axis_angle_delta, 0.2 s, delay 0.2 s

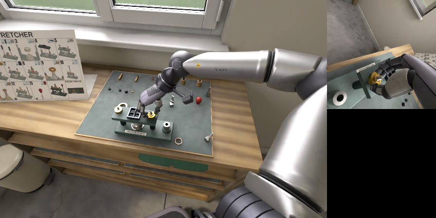R 437 -98 925, 0 0 -100, 13 99 0, 19, tips 11 24 104, 19 57 105, 5 55 105, -8 36 47. Base. Head -20 51. Camera 123 -27 1348, 59 -21 -78, -34 -94 0

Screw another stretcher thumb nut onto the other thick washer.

position: -0.1 0.0 0.0; rotation: 0.04 0.00 -1.00 2.9; gripper: 0.4; thumb: 0.5 2.5 -1.0; index: -0.2 -1.4 -0.5; middle: 0.0 -1.2 -0.5; ring: 0.0 0.0 0.0
base: 0.0 0.0 0.0
